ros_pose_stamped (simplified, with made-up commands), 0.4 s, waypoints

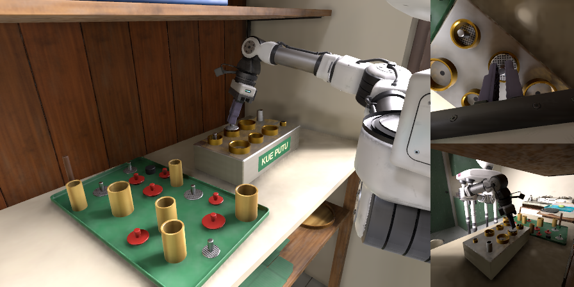R 805 -187 141, 13 30 -95, 91 -42 0, 11. Base. Camera 154 345 420, 75 -53 -40, -59 -81 -3
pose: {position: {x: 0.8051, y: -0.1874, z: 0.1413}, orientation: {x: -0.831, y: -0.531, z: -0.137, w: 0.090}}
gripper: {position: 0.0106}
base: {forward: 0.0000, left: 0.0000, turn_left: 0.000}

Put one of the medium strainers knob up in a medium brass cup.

pose: {position: {x: 0.8053, y: -0.1882, z: 0.1200}, orientation: {x: -0.831, y: -0.532, z: -0.135, w: 0.086}}
gripper: {position: 0.0000}
